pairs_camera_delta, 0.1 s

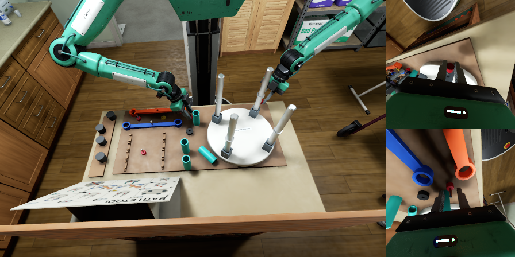R -16 -70 906, 46 56 69, 22 -83 52, 32. L 332 -138 903, -36 68 64, 80 58 -17, 19. Base. Camera 766, -5 -54 -84

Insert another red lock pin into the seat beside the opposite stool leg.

R: position x=+0 y=+0 z=+0 grip=-25 | L: position x=+0 y=+0 z=+0 grip=-19 | base forward=+0 left=+0 turn_left=+0.0
